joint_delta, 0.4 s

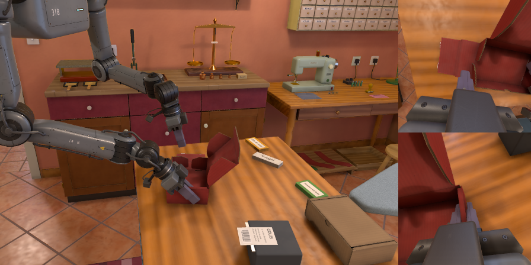R joints -5 5 -30 79 17 -31 10, 481 -96 26, 68 9 -73, 12 -99 -1, 14. L joints -6 17 -27 104 -16 -77 55, 394 138 95, 27 0 -96, 12 -99 3, 0. Torso joints 671. Base. Camera 596 -900 624, -12 90 -42, 99 14 2

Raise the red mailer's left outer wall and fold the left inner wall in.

R501500500494501504500499 L543465468396507503497501 B500500500
